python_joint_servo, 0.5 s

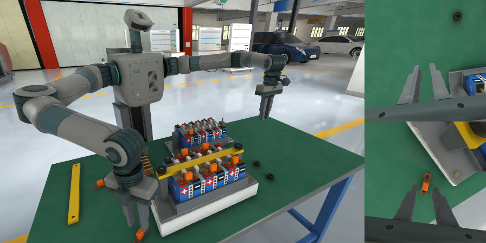R joints 90 44 -99 71 -87 82 88, 716 -399 63, 0 0 -100, 88 47 0, 34. L joints 99 42 -95 79 96 -92 20, 701 328 177, -1 0 -100, -28 -96 0, 21. Torso joints 661. Base. Camera 1059 -518 538, -69 59 -42, 65 76 -2
right.servo_j([1.575, 0.777, -1.729, 1.240, -1.519, 1.425, 1.539])
right.gripper.move(0.034)
left.servo_j([1.722, 0.732, -1.660, 1.372, 1.679, -1.605, 0.357])
left.gripper.move(0.021)
torso.move(0.661)
base.move(0.000, 0.000, 0.000)

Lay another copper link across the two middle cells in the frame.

right.servo_j([1.518, 0.770, -1.732, 1.225, -1.540, 1.362, 1.614])
left.gripper.move(0.022)
